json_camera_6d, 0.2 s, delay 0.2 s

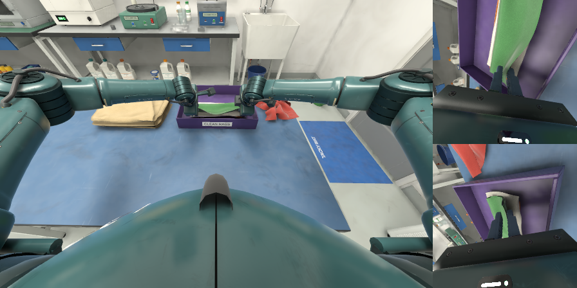R 112 -166 652, -5 1 100, 2 100 -1, 12. L -91 -166 651, 6 1 100, 0 100 -1, 12. Base. Head 0 52. Camera 470, 0 -62 -78
{"right": {"position": [0.112, -0.166, 0.652], "rotation": [0.999, -0.015, 0.048, 0.016, 1.000, -0.011], "gripper": 0.012}, "left": {"position": [-0.091, -0.166, 0.651], "rotation": [0.998, -0.004, -0.063, 0.003, 1.000, -0.008], "gripper": 0.012}, "base": [0.000, 0.000, 0.000], "head": [-0.001, 0.900]}

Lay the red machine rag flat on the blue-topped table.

{"right": {"position": [0.112, -0.166, 0.650], "rotation": [0.999, -0.014, 0.049, 0.016, 0.999, -0.028], "gripper": 0.018}, "left": {"position": [-0.092, -0.165, 0.649], "rotation": [0.998, -0.006, -0.063, 0.004, 0.999, -0.032], "gripper": 0.018}, "base": [0.000, 0.000, 0.000], "head": [-0.004, 0.899]}
